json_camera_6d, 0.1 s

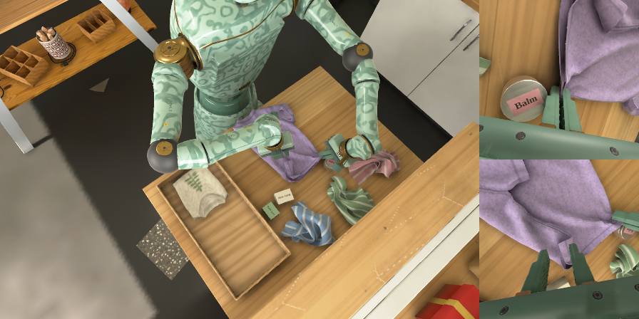R 146 -18 991, 32 32 89, 93 -26 -25, 30. L 312 -17 1060, -39 14 91, -57 -81 -12, 3. Base. Camera 1011, -1 -34 -94
{"right": {"position": [0.146, -0.018, 0.991], "rotation": [-0.152, -0.913, 0.378, 0.934, -0.258, -0.248], "gripper": 0.030}, "left": {"position": [0.312, -0.017, 1.060], "rotation": [-0.727, 0.565, -0.391, -0.569, -0.814, -0.119], "gripper": 0.003}, "base": [0.000, 0.000, 0.000]}

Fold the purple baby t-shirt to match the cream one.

{"right": {"position": [0.144, -0.013, 0.998], "rotation": [-0.070, -0.922, 0.382, 0.908, -0.218, -0.358], "gripper": 0.030}, "left": {"position": [0.312, -0.016, 1.061], "rotation": [-0.727, 0.565, -0.391, -0.569, -0.814, -0.118], "gripper": 0.003}, "base": [0.000, 0.000, 0.000]}
